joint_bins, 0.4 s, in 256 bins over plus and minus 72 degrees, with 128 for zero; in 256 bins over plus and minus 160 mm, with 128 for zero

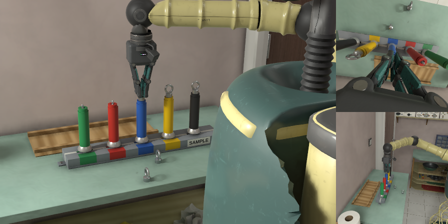R joints 105 23 84 90 104 90 -106, 774 28 203, 0 0 -100, 14 99 0, 5. Torso joints 553. Base. Camera -543 506 709, 85 -37 -38, -39 -92 2

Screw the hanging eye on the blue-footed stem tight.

132 127 122 128 132 124 206 0 128 128 128 128
